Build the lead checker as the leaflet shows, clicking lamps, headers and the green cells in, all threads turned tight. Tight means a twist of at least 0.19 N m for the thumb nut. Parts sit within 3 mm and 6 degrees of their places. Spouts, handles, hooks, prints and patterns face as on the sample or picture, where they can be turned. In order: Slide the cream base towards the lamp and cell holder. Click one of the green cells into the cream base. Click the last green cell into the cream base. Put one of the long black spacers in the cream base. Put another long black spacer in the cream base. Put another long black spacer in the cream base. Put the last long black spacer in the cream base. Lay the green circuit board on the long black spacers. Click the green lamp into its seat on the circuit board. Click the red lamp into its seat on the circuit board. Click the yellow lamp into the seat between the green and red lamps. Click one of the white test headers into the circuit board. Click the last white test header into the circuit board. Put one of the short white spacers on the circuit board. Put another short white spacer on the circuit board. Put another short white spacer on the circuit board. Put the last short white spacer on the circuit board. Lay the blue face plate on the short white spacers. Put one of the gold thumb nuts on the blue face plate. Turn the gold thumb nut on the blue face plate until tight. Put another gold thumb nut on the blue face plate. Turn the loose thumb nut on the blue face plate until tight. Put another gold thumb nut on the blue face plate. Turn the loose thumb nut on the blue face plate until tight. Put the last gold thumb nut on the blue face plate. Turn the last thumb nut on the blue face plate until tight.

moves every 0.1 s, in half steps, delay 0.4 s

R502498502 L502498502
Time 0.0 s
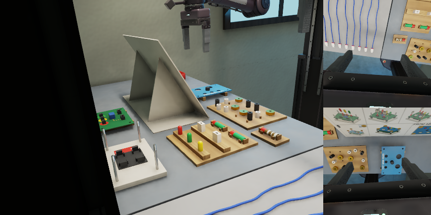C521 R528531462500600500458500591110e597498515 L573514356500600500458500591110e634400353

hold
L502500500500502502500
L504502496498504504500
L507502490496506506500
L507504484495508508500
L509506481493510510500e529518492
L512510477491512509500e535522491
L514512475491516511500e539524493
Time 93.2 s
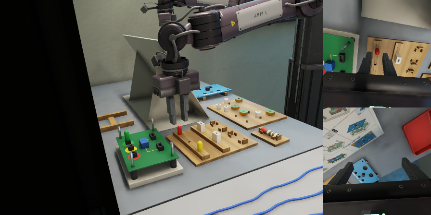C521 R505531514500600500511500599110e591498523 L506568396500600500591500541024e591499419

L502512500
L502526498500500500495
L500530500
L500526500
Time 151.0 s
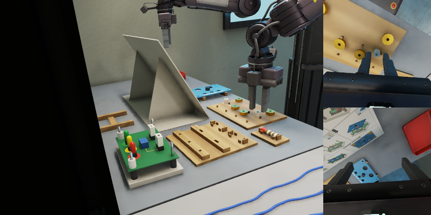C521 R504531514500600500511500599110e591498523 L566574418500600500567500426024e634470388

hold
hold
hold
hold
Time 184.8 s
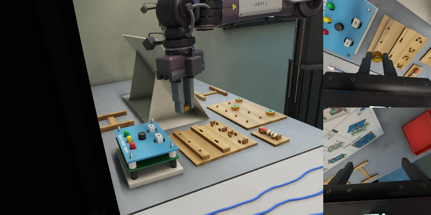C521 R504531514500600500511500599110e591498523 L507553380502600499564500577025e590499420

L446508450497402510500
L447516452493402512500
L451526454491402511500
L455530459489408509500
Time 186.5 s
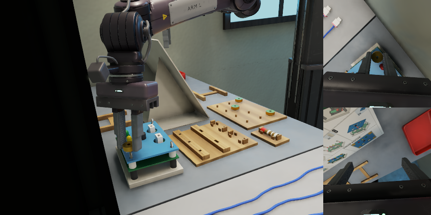C521 R504531514500600500511500599110e591498523 L478560353493599485410500543025e548489414

L502516502
L502516500
hold
L500502500
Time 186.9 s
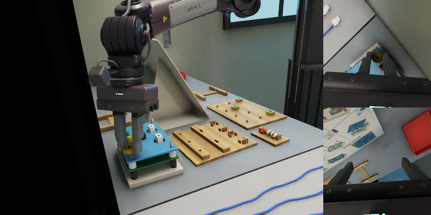C521 R505531514500600500511500599110e591498523 L478562354493598484410500543025e548489415

hold
L500502500500508500500
L500502500500542500500
L502502502500580500500
L502502502500598500500
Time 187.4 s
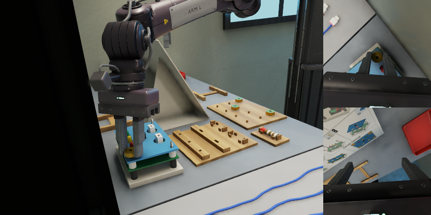C521 R505531514500600500511500599110e591498523 L478564354493598484410501543025e547489415

L502502502500602500500
L502502502500602500500
L502502502500602498500
L502502502500602498500
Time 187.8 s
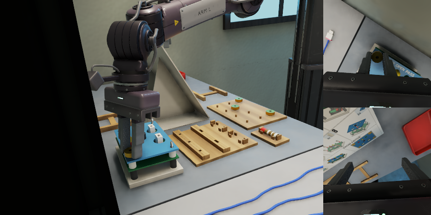C521 R505531514500600500511500599110e591498523 L478564354486598489441500581025e554492414

L502502502500602500500
L500502502500600500500
L502502502500594500510
L502502502498560500506
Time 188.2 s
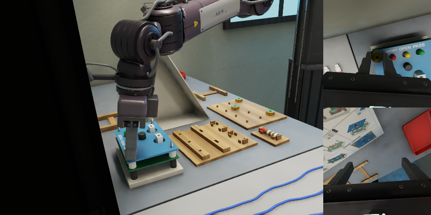C521 R505531514500600500511500599110e591498523 L478564354483598501504500600025e556493411

hold
hold
L502498500500492500500
L502494500500450500500
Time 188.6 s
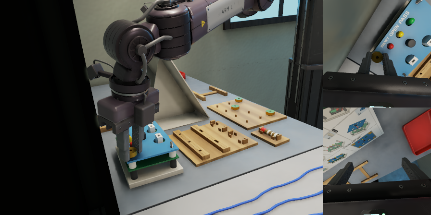C521 R505531514500600500511500599110e591498523 L478564354487598512567500574025e554491403

L504496502500406500500
L504498504498388500500e507512545
L502496502498384500500
L500496502498384500500
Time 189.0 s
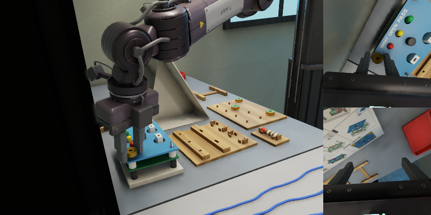C521 R504532514500600500511500599110e591498523 L478565354487599511564500576031e554490403

L500498502498384500500
L502498500500382500500
L502498500500382500500
L502498502500384500500e438466503
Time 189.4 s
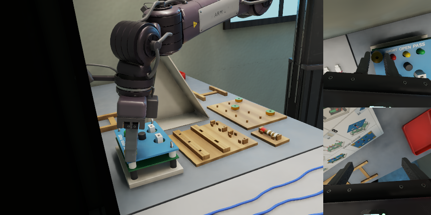C521 R505531514500600500511500599110e591498523 L478564354483599498485500599031e556493412

L504496502498392500469
L504496504498434498500
L504498500500478500500
L506498500
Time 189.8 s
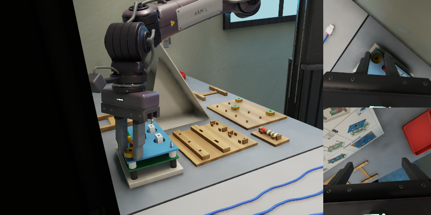C521 R504531514500600500511500599110e591498523 L478565354491599485413500549031e550491415

hold
hold
L502496502500508500500
L502498502500550500500
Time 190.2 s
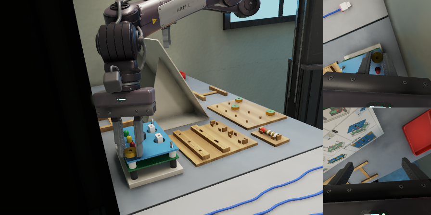C521 R504531514500600500511500599110e591498523 L478565354498598483401500510025e542485415

L500498502500594500500
L500496500500614500500
L502496500500618500500
L502496502498620500500
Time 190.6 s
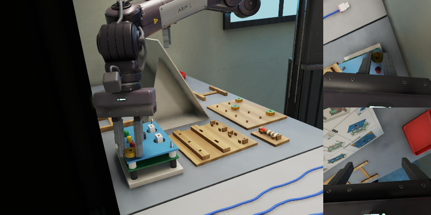C521 R504531514500600500511500599110e591498523 L478565354497599483402500518024e542486415

L502496502498618500500
L502496502498618500500
L502496502498620500500
L502496502498620498500
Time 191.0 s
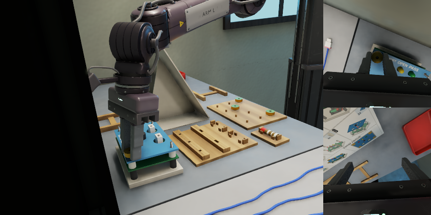C521 R505531514500600500511500599110e591498523 L478565354485599492449499586024e553492414

L502496502498610500510
L502496502500568500507
hold
hold
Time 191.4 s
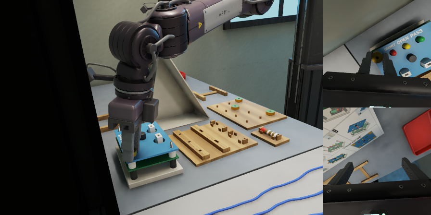C521 R504531514500600500511500599110e591498523 L478565354484598506536500593024e556493409

hold
hold
L504498500500492500500
L502498500500450500500
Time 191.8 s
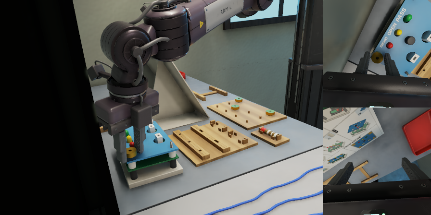C521 R504531514500600500511500599110e591498523 L478564354488599512570500571034e554490402

L502498502500406500500
L502498504498388500500e507512545
L502496504498384500500
L502498502498382500500
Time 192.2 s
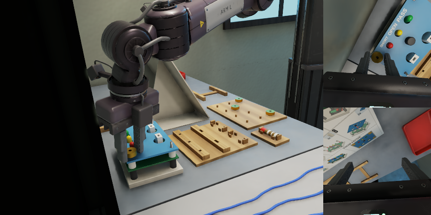C521 R504531514500600500511500599110e591498523 L478564354487599511565500576031e554490403

L502498500498384500500
L502498500500384500500
L502498502500384500500
L502498502498384500500
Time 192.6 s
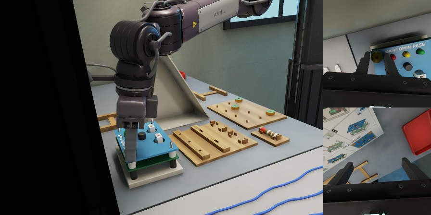C521 R505531514500600500511500599110e591498523 L478564354483599498485500599031e556493412

L502496502498390500469
L504496502500432500500
L504496502500478500500
hold
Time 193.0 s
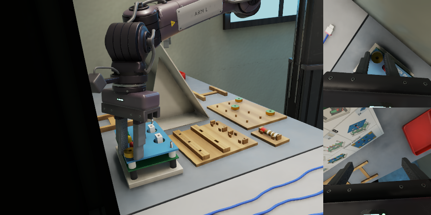C521 R504531514500600500511500599110e591498523 L478565354491599485413500550031e550491415

hold
L502498502
L502498502500508500500
L502498502500550500500
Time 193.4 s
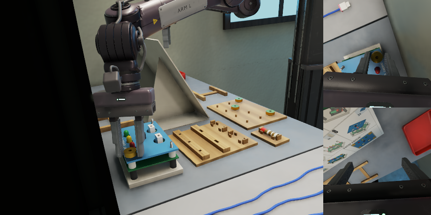C521 R504532514500600500511500599110e591498523 L478564354498598482401500510030e542486414

L502498502500594500500
L502498502500614500500
L502498502500618500500
L502498502500620498500
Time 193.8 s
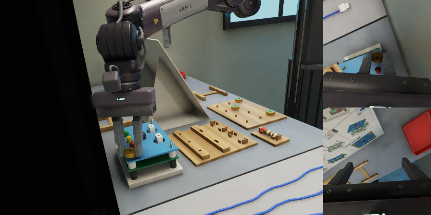C521 R504531514500600500511500599110e591498523 L478564354497598483402500518023e543486414

L502498502500620498500
L502498502500618498500
L502498502500618500500
L502498502500618500500
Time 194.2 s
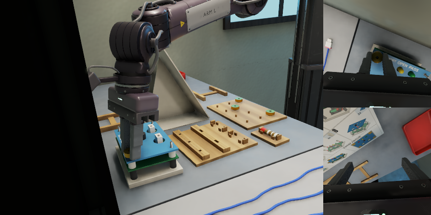C521 R505531514500600500511500599110e591498523 L478564354485598491449500586023e554492414

L504498502500610500510
L504498502500568500508
L504498502498524500500
hold
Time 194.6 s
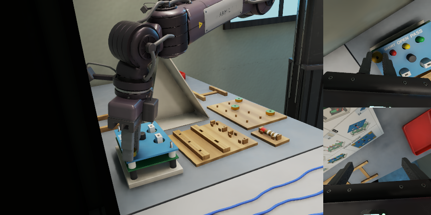C521 R504531514500600500511500599110e591498523 L478564354484598506535500594023e556493409

L502496500500490500500
L502496500500448500500
L502498502500406500500e507512541
L502498504500388500500
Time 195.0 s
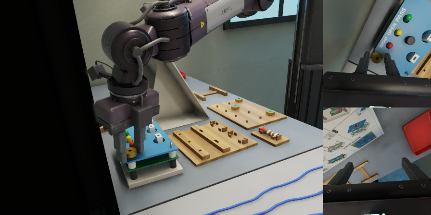C521 R504532514500600500511500599110e591498523 L478565354488599512571500571031e554491402

L502496502498382500500
L502498502498382500500
L502500502500384500500
L502498500500384500500e463484513
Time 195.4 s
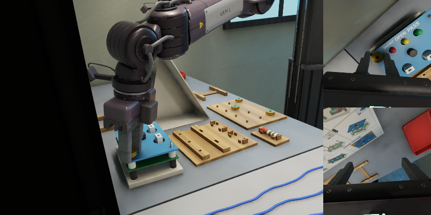C521 R505531514500600500511500599110e591498523 L478565354484599506529500596031e556492407

L502498500500384500500
L502496502498384500500
L502496502498392498469
L504496502500432498500
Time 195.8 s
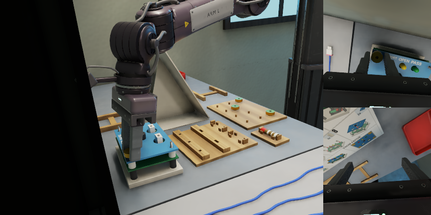C521 R505531514500600500511500599110e591498523 L478565354486599491443500582031e555493413

L504496500500476500500
hold
hold
hold
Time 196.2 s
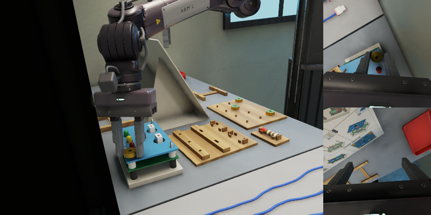C521 R504532514500600500511500599110e591498523 L478564354498598483401500515031e544487415

hold
hold
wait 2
L504496504
hold
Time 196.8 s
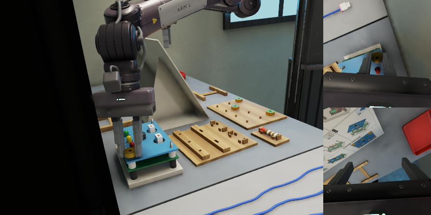C521 R504531514500600500511500599110e591498523 L478565354498598483401500511023e542486414

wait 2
L504496502500550500500
L504496502500600500500
L504496502500616500500
L504496502500618500500
L504496502500618500500
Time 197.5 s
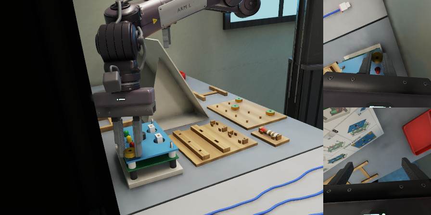C521 R504531514500600500511500599110e591498523 L478565354498598483401500511023e542486415

L504496502500618498500
L504496502500618498500
L504496502500620500500
L504496502500620500500
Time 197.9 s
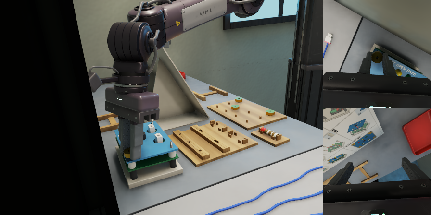C521 R505531514500600500511500599110e591498523 L478565354486598489440500580023e554492414

L506496502500610500510
L506496502500568500508
hold
L504496502498504500500
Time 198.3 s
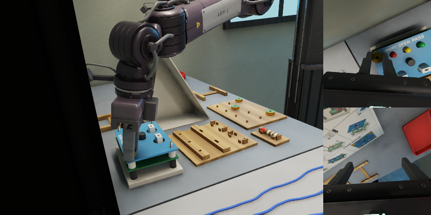C521 R504531514500600500511500599110e591498523 L478565354483598504525500597023e556493409

L502496502498492500500
L502498500500450500500
L500498500500406500500
L502498502500386500500e505510542
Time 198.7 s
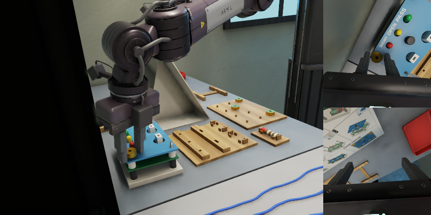C521 R504531514500600500511500599110e591498523 L478565354488598512570500571033e554490403

L502496504498384500500
L502498504498384500500
L502498500500384500500
L502498500500384500500
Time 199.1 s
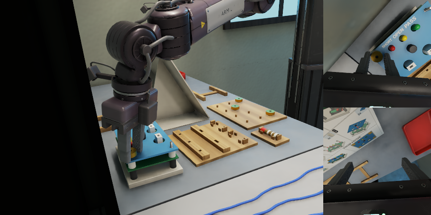C521 R504531514500600500511500599110e591498523 L479565354484599507539500592031e556492407

L502498500498384500500
L504498500498384500500
L504496502500390500469
L504496502500432500500
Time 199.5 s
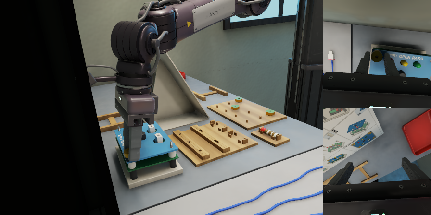C521 R505531514500600500511500599110e591498523 L479564354485599492453500588031e555493414

hold
hold
L502496502500500500500
hold
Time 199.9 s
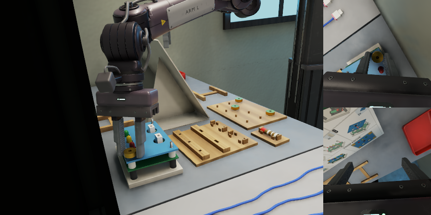C521 R504531514500600500511500599110e591498523 L478564354496598483402500521031e545487415

L504496502500508500500e494496502
L502498500500550500500e520514503
L502498502500594500500
L502498500500616500500
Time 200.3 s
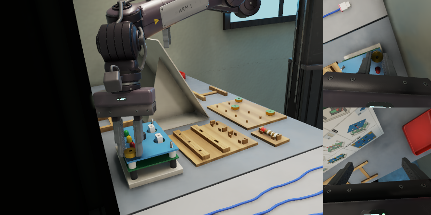C521 R505531514500600500511500599110e591498523 L478564354498598483401500511024e543486414

L502498500500620500500
L502498502500620500500
L502496502498618500500
L502496502498620500500
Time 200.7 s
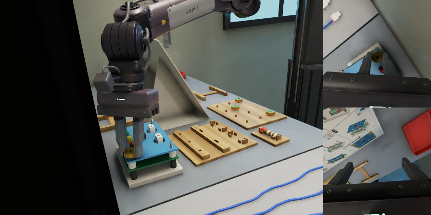C521 R504532514500600500511500599110e591498523 L478564354492598485411500545023e548490415

L502496502500620500500
L502496502500620500500
L502496502498612500510
L504496504500570500508
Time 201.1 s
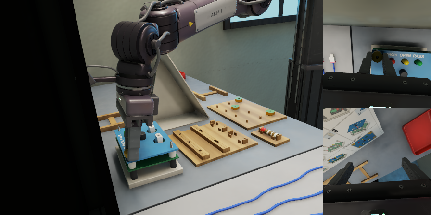C521 R505531514500600500511500599110e591498523 L478565354483598497480500598023e556493412

L504496504500524500500
hold
hold
hold
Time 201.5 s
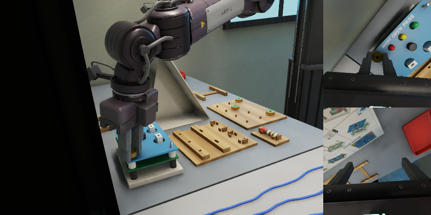C521 R504531514500600500511500599110e591498523 L478565354487598511563500578023e555491404

L502498500500490500500
L500498500500450500500
L502498502500406500500
L502498502498386500500e507510545
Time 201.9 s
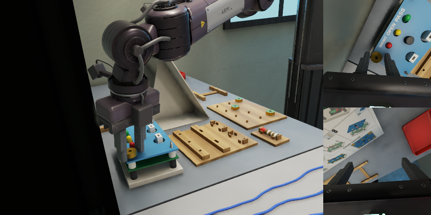C521 R504531514500600500511500599110e591498523 L478564354488599512571500571031e554491403

L502496502498384500500
L502498502500384500500
L502498500500384500500
L502498500498384500500
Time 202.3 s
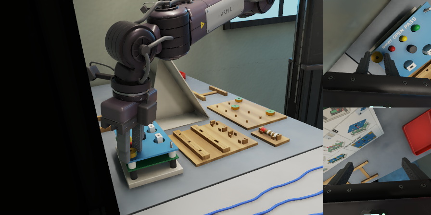C521 R504531513500600500511500599110e591498523 L478565354484599507540499592031e556492407

L502498502498382500500
L504498502500382500500
L504496502500392500469
L504496502500434498500
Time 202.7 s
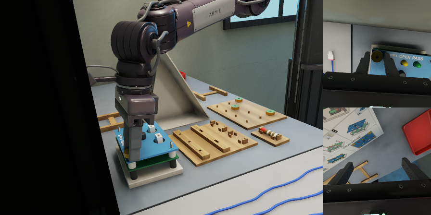C521 R504531514500600500511500599110e591498523 L478564354485599492453500588031e555493414

L504496502500478498500
L504498500
hold
hold
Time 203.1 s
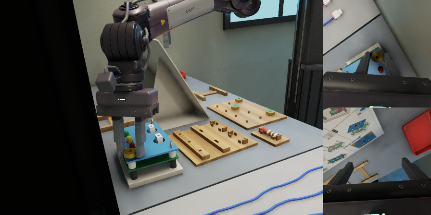C521 R504531514500600500511500599110e591498523 L478564354496598483402500521031e545487415

L504498502500508500500
L504498500500550500500
L502498500500594500500
L502498500500614500500
